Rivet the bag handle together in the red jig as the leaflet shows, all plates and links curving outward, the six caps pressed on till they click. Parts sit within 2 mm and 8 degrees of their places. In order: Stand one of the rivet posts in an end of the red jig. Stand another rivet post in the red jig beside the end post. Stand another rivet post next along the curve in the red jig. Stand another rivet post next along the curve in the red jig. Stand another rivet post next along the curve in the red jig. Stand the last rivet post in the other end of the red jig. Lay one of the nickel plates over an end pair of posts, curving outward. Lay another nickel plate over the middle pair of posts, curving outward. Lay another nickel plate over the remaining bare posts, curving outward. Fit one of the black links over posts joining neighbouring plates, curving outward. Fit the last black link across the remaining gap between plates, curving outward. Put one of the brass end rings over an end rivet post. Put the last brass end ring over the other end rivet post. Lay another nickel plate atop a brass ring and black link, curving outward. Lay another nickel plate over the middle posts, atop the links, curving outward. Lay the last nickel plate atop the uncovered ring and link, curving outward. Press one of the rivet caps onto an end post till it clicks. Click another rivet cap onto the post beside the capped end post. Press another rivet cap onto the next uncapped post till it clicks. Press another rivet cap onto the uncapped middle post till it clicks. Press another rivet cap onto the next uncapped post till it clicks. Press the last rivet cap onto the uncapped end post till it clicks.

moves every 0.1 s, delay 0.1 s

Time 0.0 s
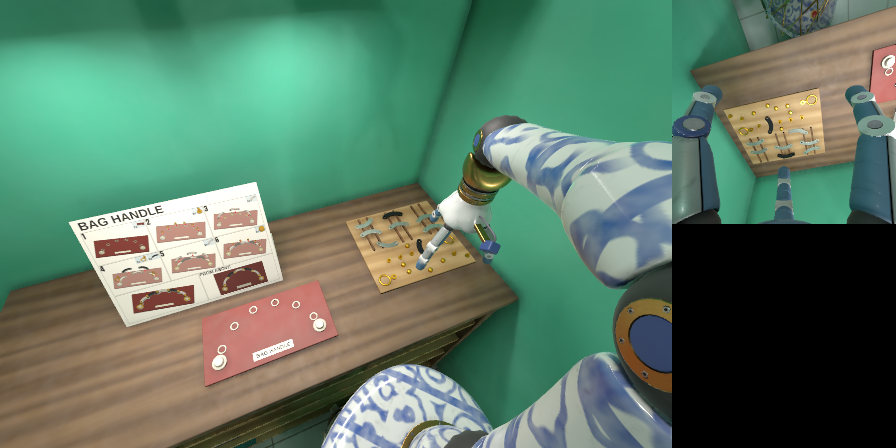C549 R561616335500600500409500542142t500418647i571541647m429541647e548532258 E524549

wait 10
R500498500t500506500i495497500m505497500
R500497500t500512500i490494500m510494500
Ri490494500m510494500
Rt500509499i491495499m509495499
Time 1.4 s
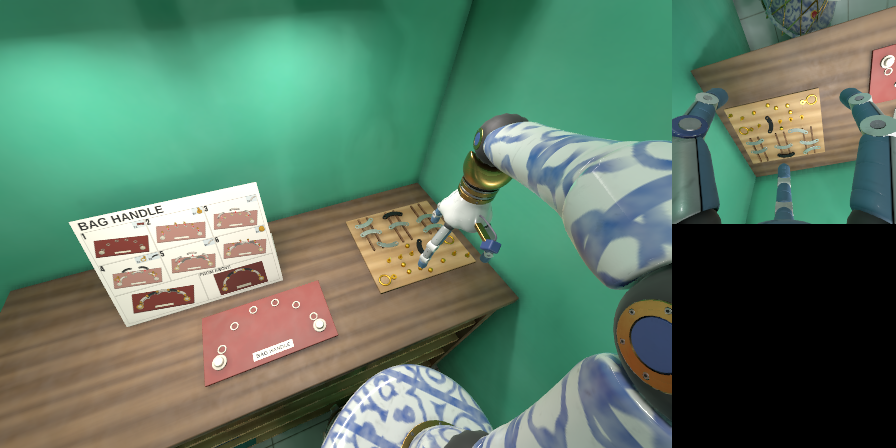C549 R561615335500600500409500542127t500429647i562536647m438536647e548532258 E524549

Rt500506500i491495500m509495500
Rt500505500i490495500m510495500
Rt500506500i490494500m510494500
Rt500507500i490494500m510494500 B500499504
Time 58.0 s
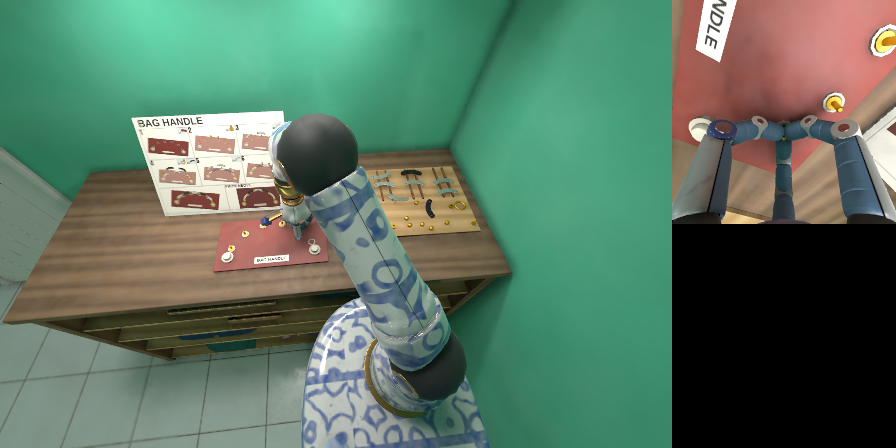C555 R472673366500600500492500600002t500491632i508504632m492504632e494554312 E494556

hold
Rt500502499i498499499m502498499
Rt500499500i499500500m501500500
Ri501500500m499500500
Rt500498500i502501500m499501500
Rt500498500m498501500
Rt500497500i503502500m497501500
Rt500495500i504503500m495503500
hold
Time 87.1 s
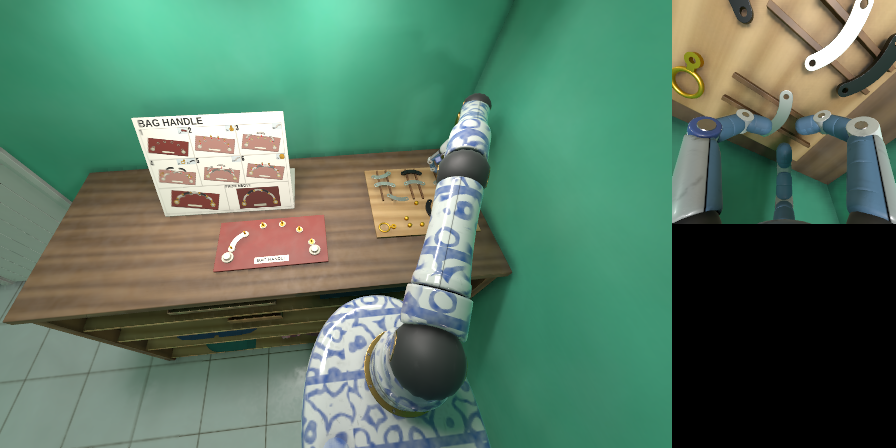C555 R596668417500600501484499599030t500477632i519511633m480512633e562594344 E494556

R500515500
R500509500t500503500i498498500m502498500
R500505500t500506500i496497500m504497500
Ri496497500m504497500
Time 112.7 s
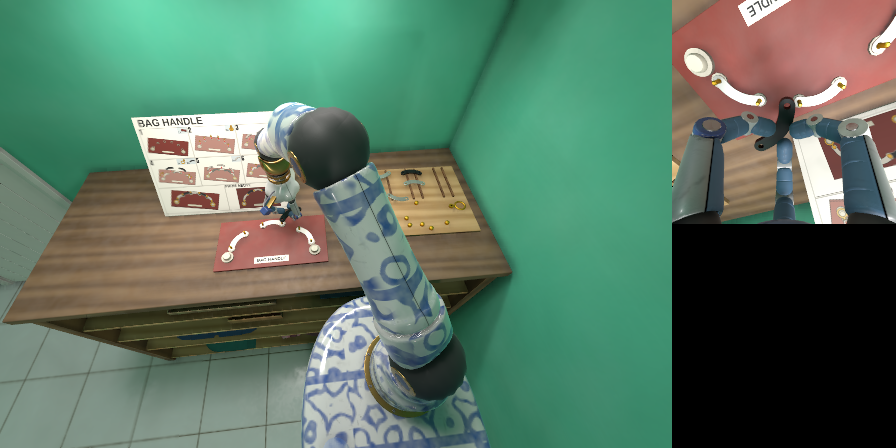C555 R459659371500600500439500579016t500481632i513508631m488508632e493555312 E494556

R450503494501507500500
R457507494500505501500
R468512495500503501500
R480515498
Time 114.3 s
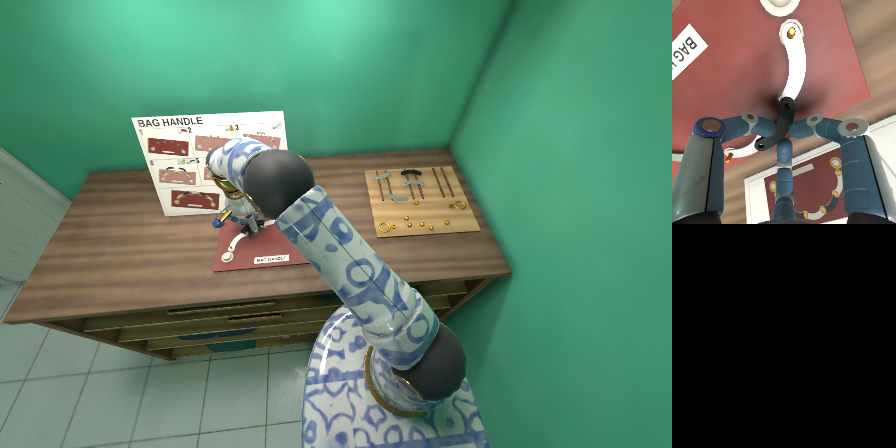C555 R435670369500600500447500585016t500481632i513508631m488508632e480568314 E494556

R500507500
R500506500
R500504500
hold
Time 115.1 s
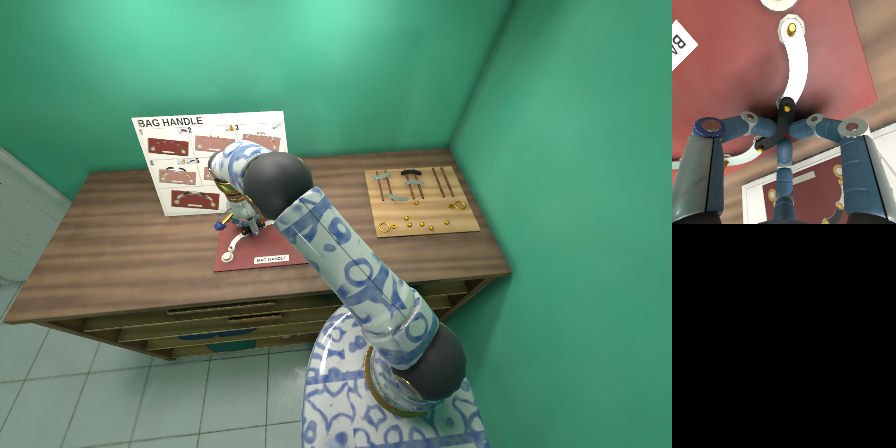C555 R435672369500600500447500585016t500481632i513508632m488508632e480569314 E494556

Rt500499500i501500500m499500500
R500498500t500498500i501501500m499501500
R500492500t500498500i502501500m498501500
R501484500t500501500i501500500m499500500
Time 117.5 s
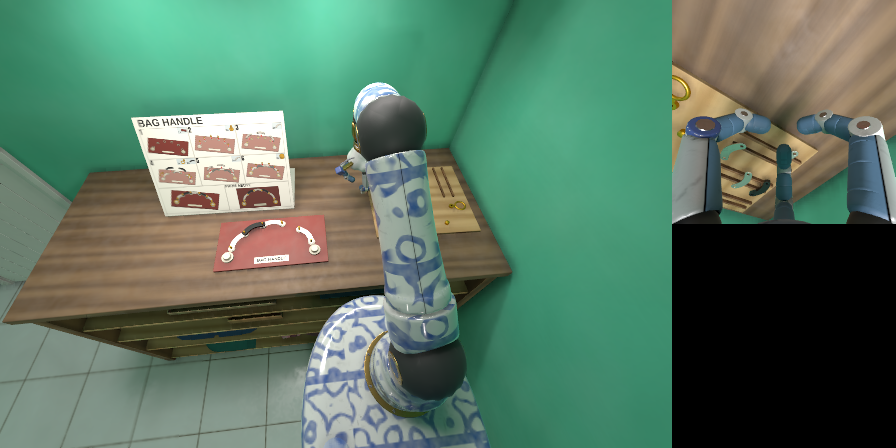C555 R526659404500600502484498599033t500475633i521512633m479512633e521560331 E494556

R547500526501508500500
R547500526501507500500
R548501526501507500500
R547501526502506500500
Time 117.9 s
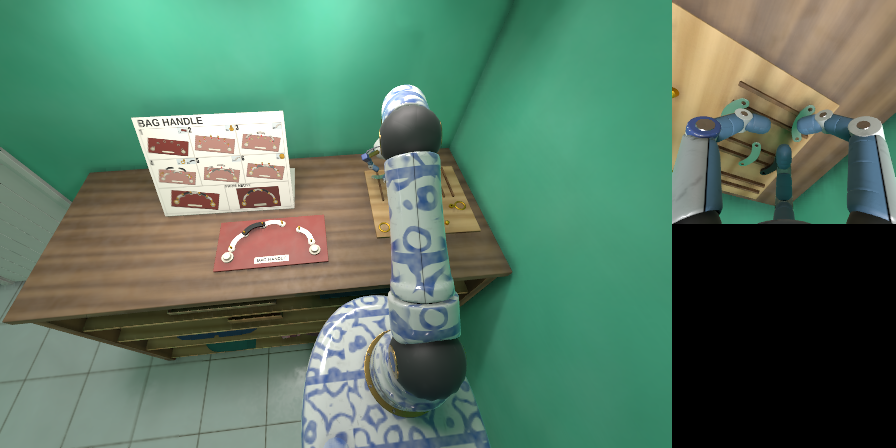C555 R547659415500600502495498600033t500475633i521512633m479512633e531569338 E494556

R546501526502505500500
R544501525501504499500
R538503521
R530505516501501500500
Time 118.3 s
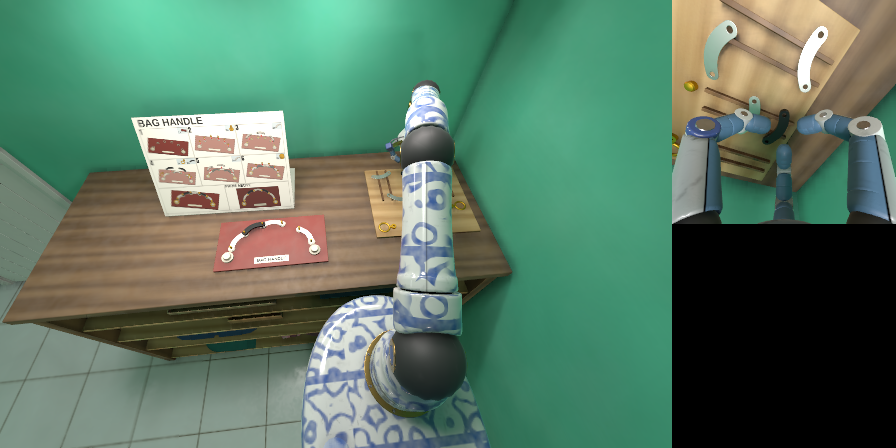C555 R565660425501600503501497600033t500475633i521512633m479512633e544585345 E494556

R517507510
R506509504
R500507501
hold
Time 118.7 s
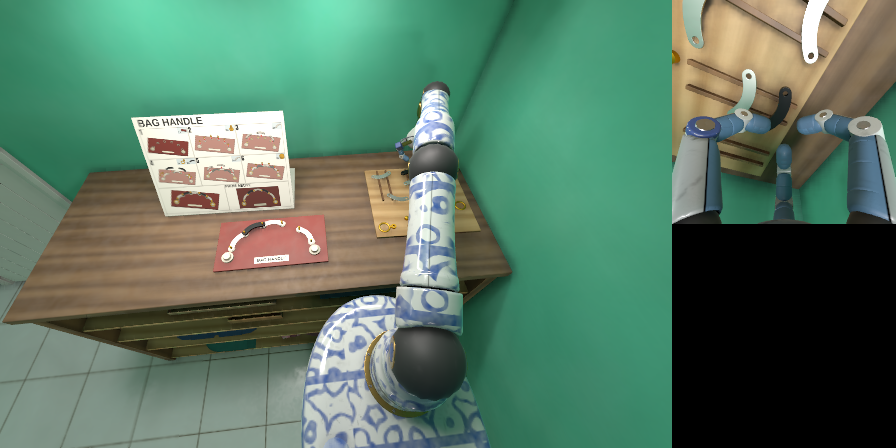C555 R570663427500600503501497600033t500475633i521512633m479512633e548593347 E494556

hold
R500500500
hold
hold
R500504500
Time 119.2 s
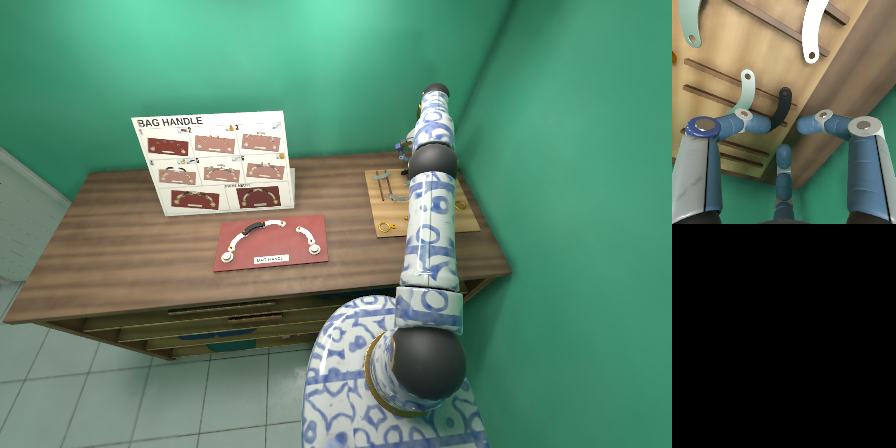C555 R570663427500600504501496600033t500475633i521512633m479512633e548593347 E494556

R500510500
R500516500
R500518500
R500514500
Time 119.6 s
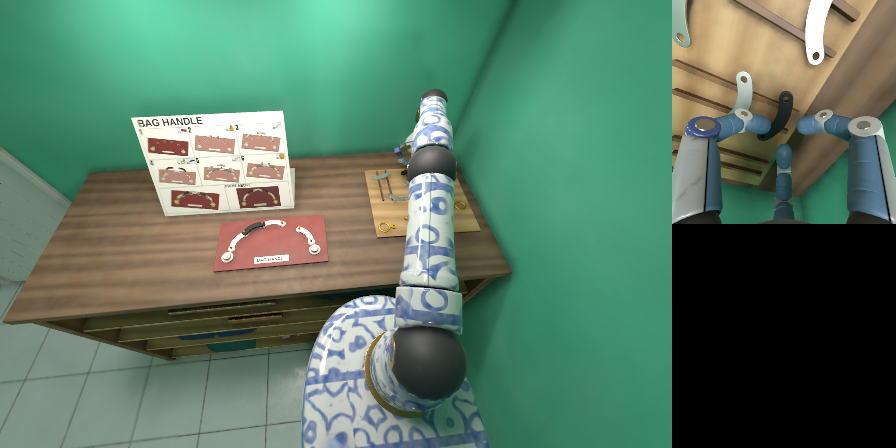C555 R570669427500600504501496600033t500475633i521512633m479512633e548595348 E494556

R500509500t500504500i498498500m502499500
Rt500506500i496497500m504497500
R500502499
Rt500504500i495498500m504497500
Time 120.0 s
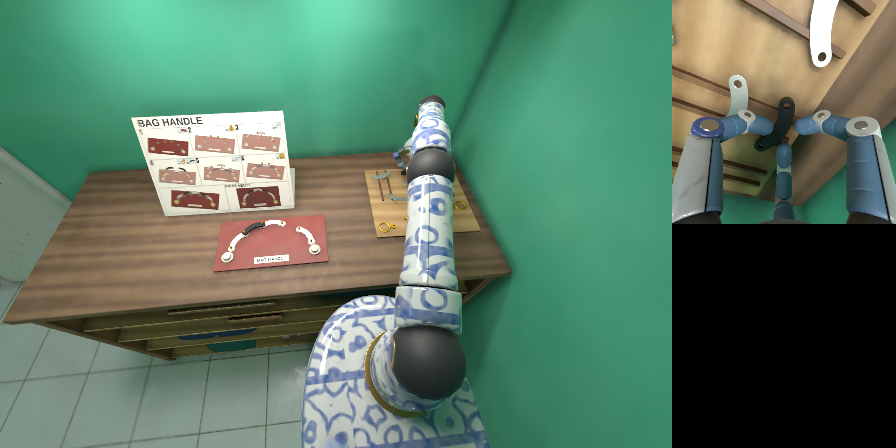C555 R570672427500600504501496600025t500480633i518510633m482510633e548596348 E494556

R500500500t500503500i495498500m505498500
Rt500499500i495498500m505498500
Rt500500499i499499499m501499499
Rt500502497i497497497m503498497
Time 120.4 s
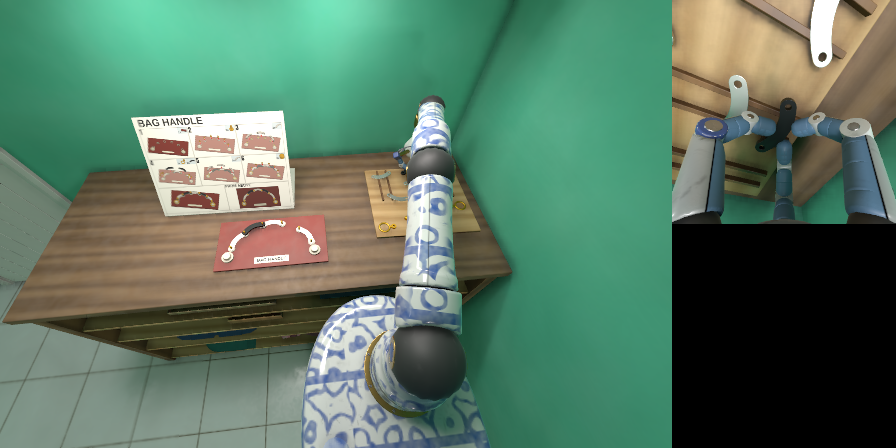C555 R570672427500600504501496600020t500480633i514509633m485509633e548596348 E494556

Rt500505497i497497496m503497496
R500499500m503497497
R500493500i497497498m503497498
R500486500i497496498
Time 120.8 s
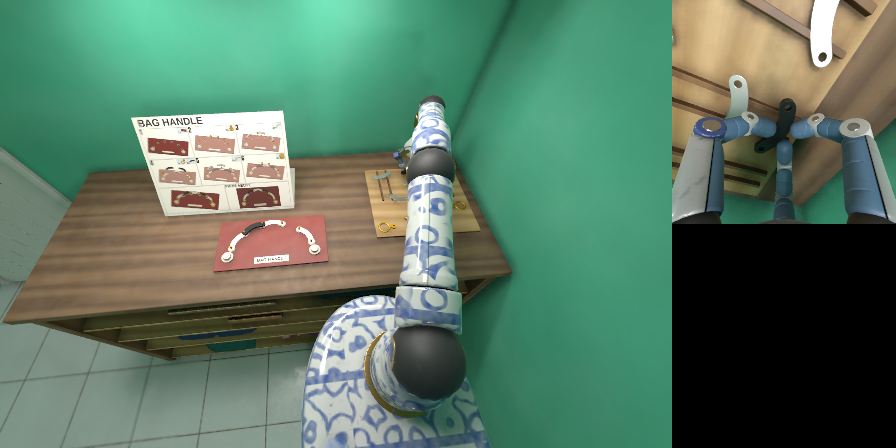C555 R570671427500600504501496600018t500482632i513509631m486509631e548596348 E494556

R498479498m503496498
R494475496m502496498
R483478491499501500500
R471484485499502500500
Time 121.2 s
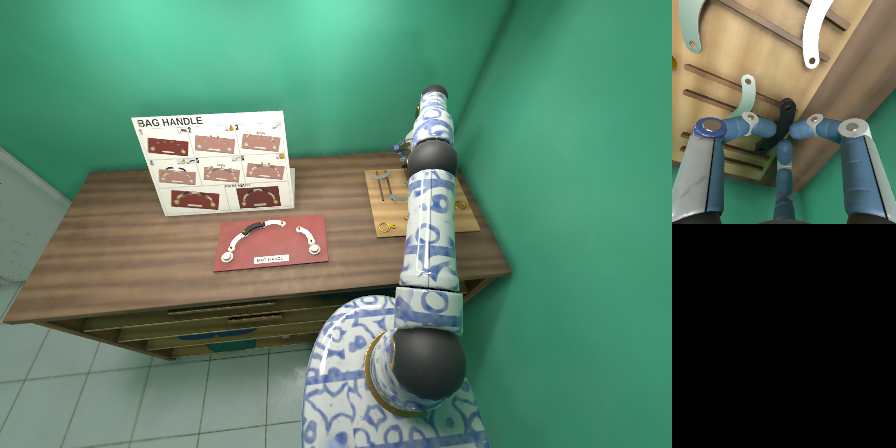C555 R566662425500600504502496600017t500482632i512508631m486509632e545587346 E494556

R463490479499503500500e468459486
R458494476499504500500
R455497475499505500500
R453499474499505500500
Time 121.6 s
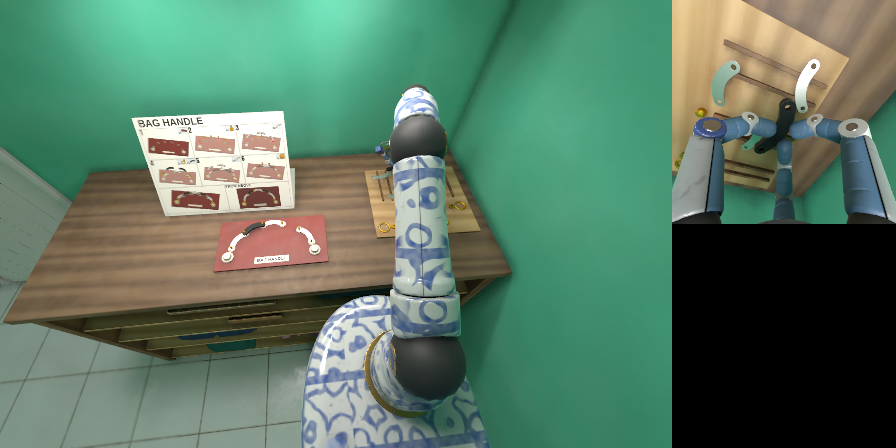C555 R549659416501600503508497600017t500482632i512508631m486509632e531571339 E494556

R452499473499505500500i499496499m502495498
R452499473499505500500
R453499474499505500500
R453500474499506500500
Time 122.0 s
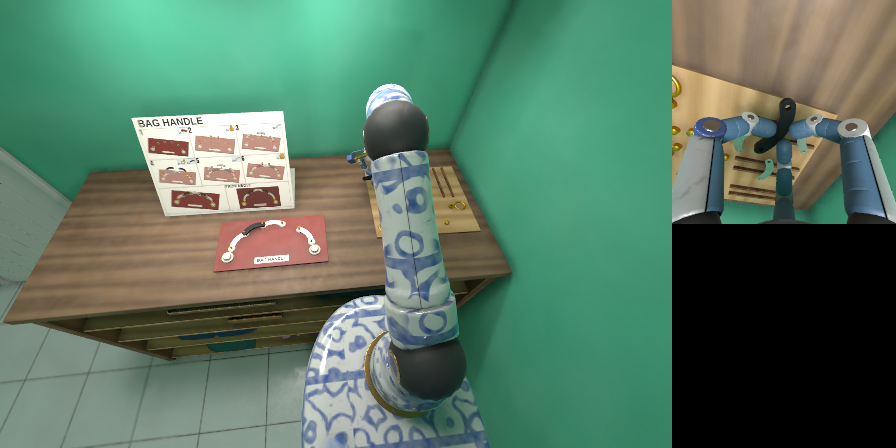C555 R528659405501600503515497599016t500482632i512508632m486508632e519561331 E494556

R452500473498506501500
R452499473498505501500
R453499474499505500500
R453500474499505500500
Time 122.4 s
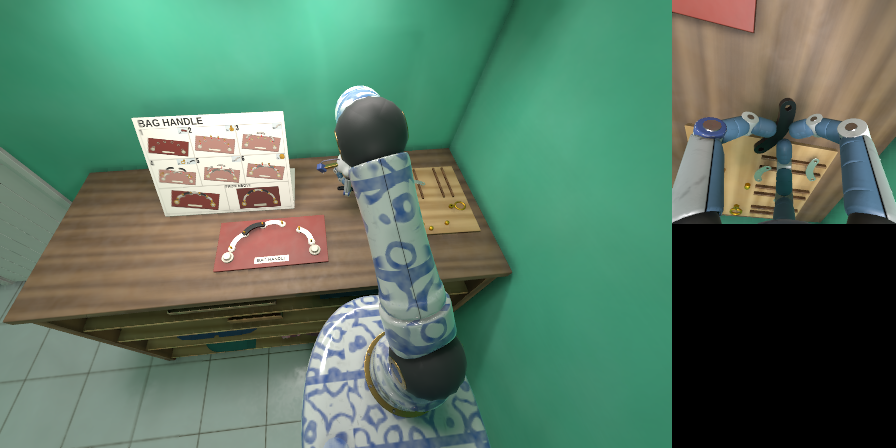C555 R507659393500600502524498597016t500482632i512508632m486508632e509555323 E494556

R453500474499505500500
R453500474499505501500
R452500473499505501500
R453500474499505500500
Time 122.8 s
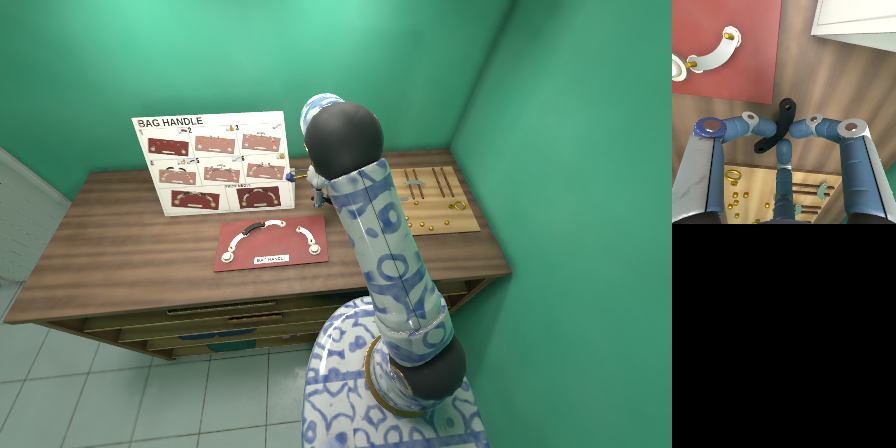C555 R487660382500600501531499595016t500482632i512508632m486508632e500553315 E494556

R456501475499505500500e478501483
R459504477
R468510482500502501500
R478515488
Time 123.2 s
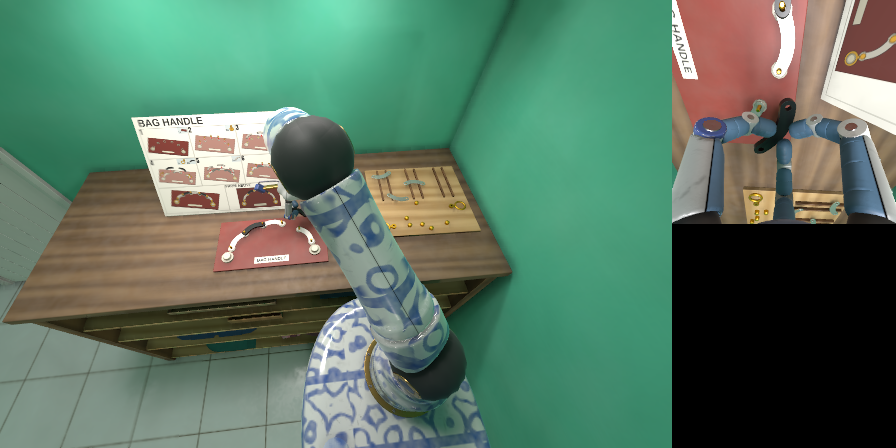C555 R469662373500600501536499593016t500482632i512508632m486508632e492554309 E494556

R490515494
R497512498499500500500
R500507500
hold
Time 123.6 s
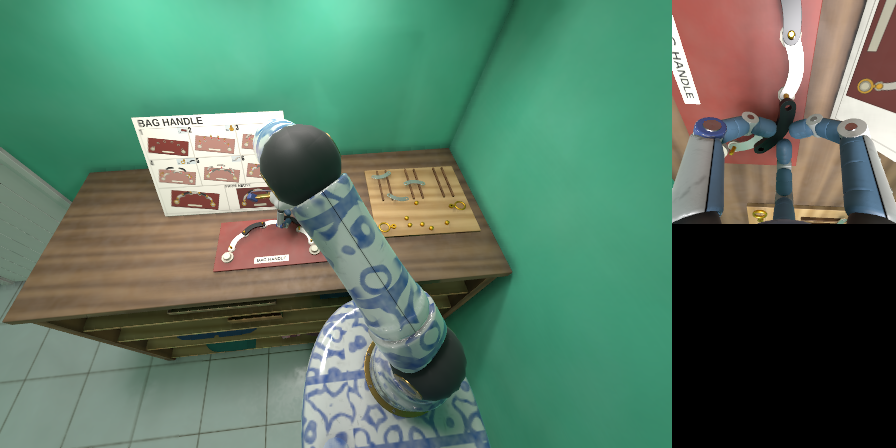C555 R467667371500600500537500593016t500482632i512508632m486508632e489556310 E494556

hold
hold
R500500500505500499500
R500500499510500498500
R500500498513499497500
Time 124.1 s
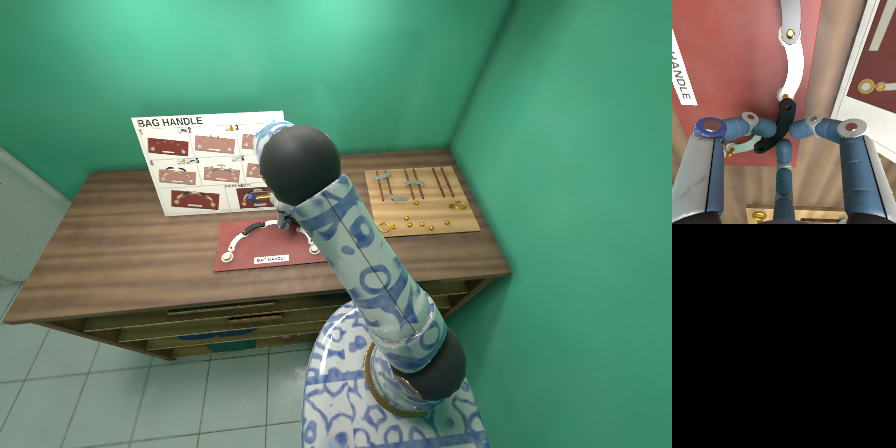C555 R466667371501600505537496593016t500482632i512508632m486508632e488555307 E494556

R500500499514499496500
R500499499513500496500
R499499499511500497500
R500500499507500498500
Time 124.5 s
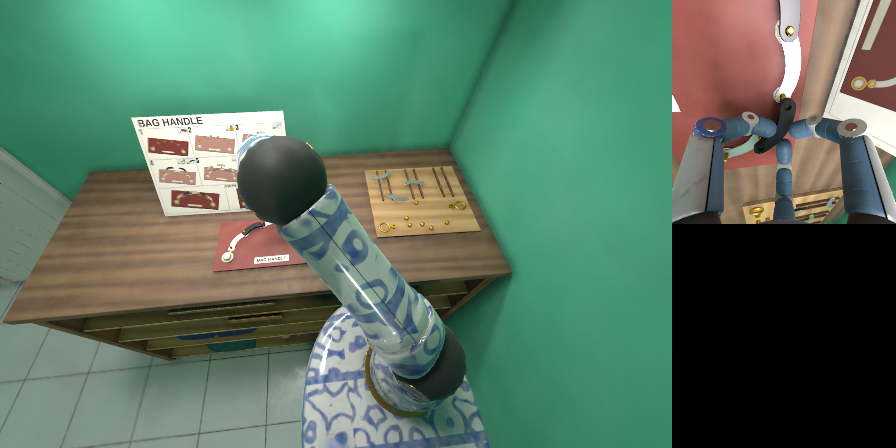C555 R467667372506597523535477591016t500482632i512508632m486508632e484553299 E494556

R500501500
R500501500
hold
R500500500t500503500i500496498
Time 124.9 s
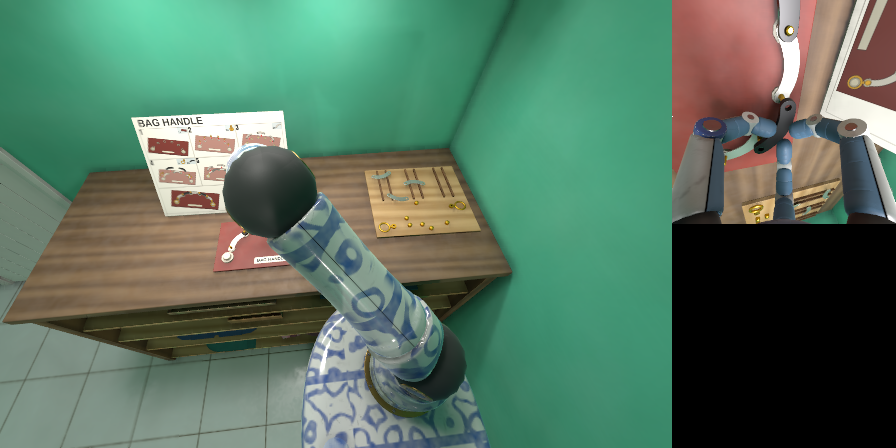C555 R467667372507596527535472589016t500482632i512508632m486508632e483554297 E494556

hold
hold
R500501500
R501503500
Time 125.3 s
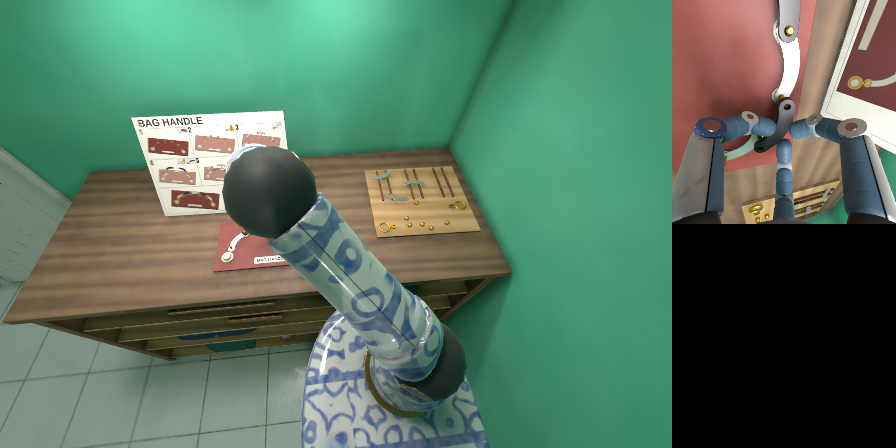C555 R467667372507596527535472589017t500481633i513507632m487508632e482554298 E494556

R501504500
R500505499
R500506499
R500507500
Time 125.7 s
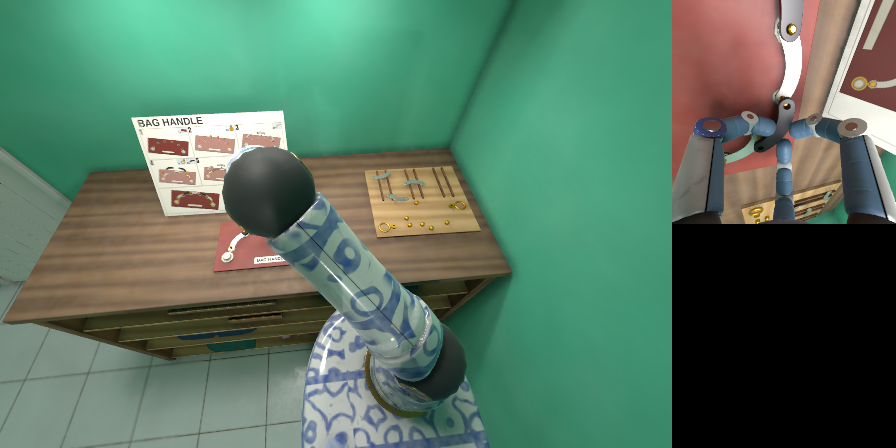C555 R467670372507596527535472589017t500481633i513507632m487508632e482555298 E494556

R500507500
R500506500
R501504500
hold
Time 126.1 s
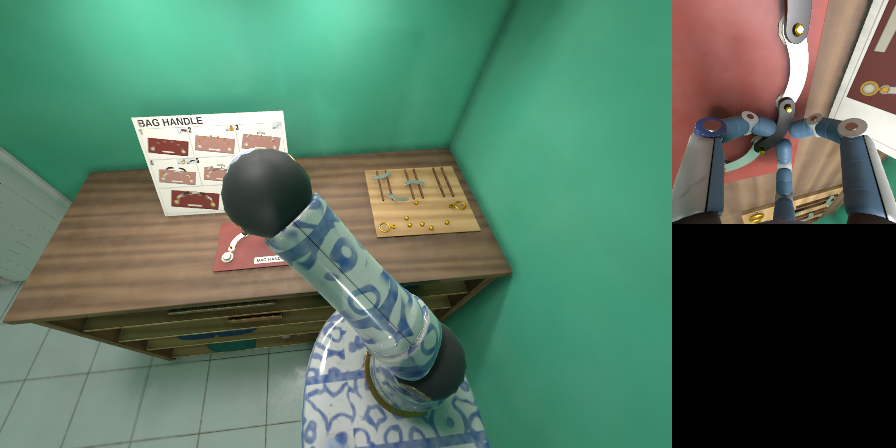C555 R467672372507596527535472589017t500481633i513508632m487508632e481556299 E494556

hold
R500500500
hold
hold
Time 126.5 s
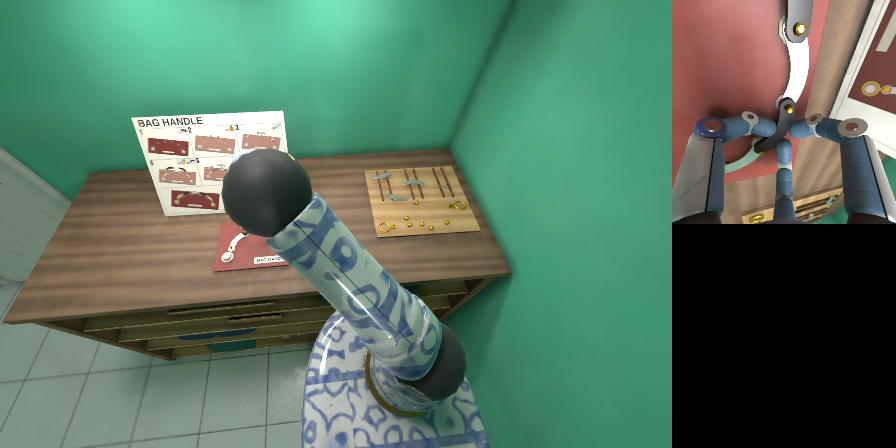C555 R467672372507596527535472589017t500481633i513508632m487508632e481556299 E494556

hold
R500500500
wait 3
Rt500503499i500497499m501497499
Rt500501500i500499500m500499500
Rt500499500i501500500m499500500
Rt500498500i502501500m498501500
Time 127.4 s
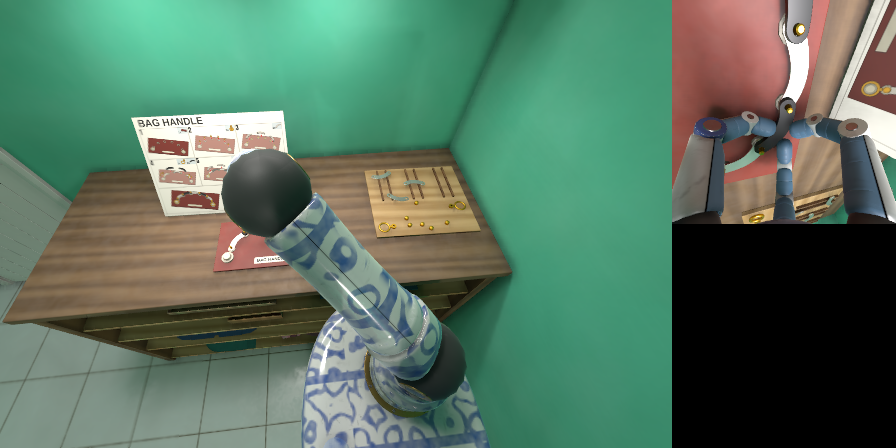C555 R467672372507596527535472589017t500481633i513508632m487508632e481556299 E494556

Rt500497500
Rt500497500i503501500m497501500
Rt500496500i504502500m496502500
Rt500498500i505503500m496502500
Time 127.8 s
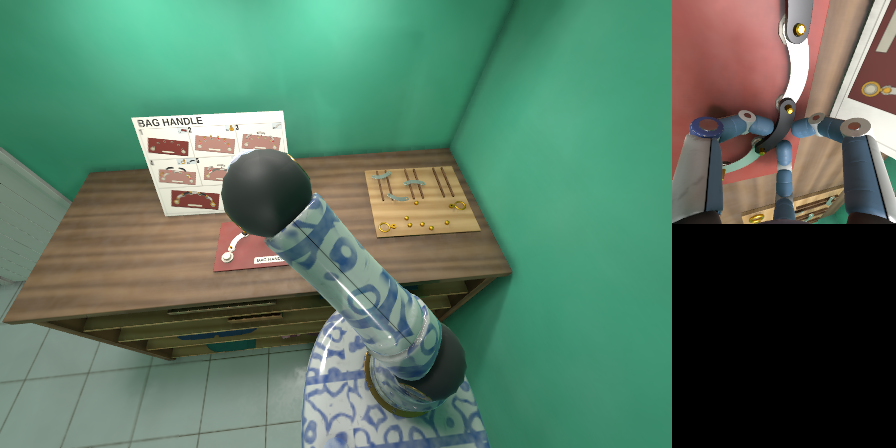C555 R467672372507596527535472589024t500478633i516509632m484510632e481556299 E494556

hold
Ri503501501m498501501
R500498500
R500493500
